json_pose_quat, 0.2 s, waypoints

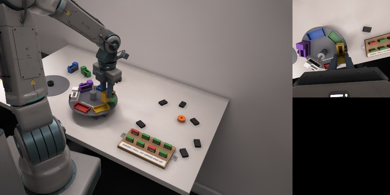R 416 -58 134, -3 2 -100, -43 -90 -1, 23. Camera -363 -355 759, 78 14 -61, 23 -97 8
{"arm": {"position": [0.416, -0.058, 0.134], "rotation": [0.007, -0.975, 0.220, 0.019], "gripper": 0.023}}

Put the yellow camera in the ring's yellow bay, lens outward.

{"arm": {"position": [0.389, -0.041, 0.126], "rotation": [0.008, -0.938, 0.345, 0.023], "gripper": 0.014}}
